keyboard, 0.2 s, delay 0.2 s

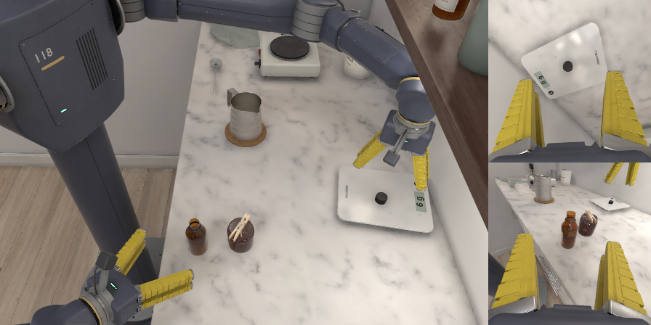R -151 731 397, 62 25 74, 77 1 -64, 110. L 329 691 582, 0 100 0, -89 0 46, 110. Camera 808, 0 75 66, 100 0 0

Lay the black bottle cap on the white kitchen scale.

esc
